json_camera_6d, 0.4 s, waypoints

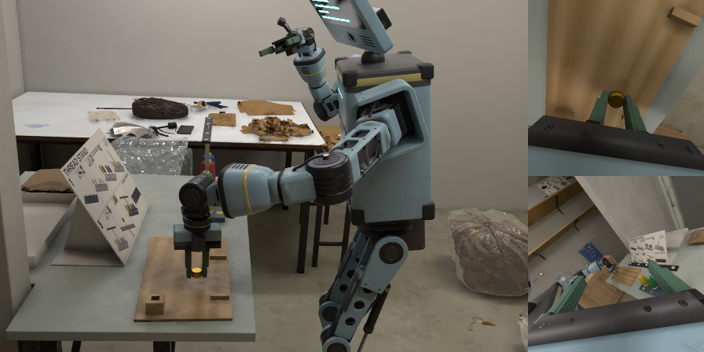R 40 -455 1947, -53 38 -76, -77 17 62, 110. L -165 235 1343, -5 94 33, 98 -1 20, 27. Base. Camera 724, 5 -94 -33
{"right": {"position": [0.040, -0.455, 1.947], "rotation": [-0.367, -0.909, -0.196, -0.765, 0.175, 0.619], "gripper": 0.110}, "left": {"position": [-0.165, 0.235, 1.343], "rotation": [-0.191, -0.333, 0.923, 0.980, -0.015, 0.197], "gripper": 0.027}, "base": [0.000, 0.000, 0.000]}

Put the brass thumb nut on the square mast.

{"right": {"position": [0.039, -0.454, 1.947], "rotation": [-0.367, -0.909, -0.196, -0.765, 0.175, 0.620], "gripper": 0.110}, "left": {"position": [-0.189, 0.116, 1.435], "rotation": [-0.275, -0.323, 0.906, 0.960, -0.047, 0.275], "gripper": 0.000}, "base": [0.000, 0.000, 0.000]}
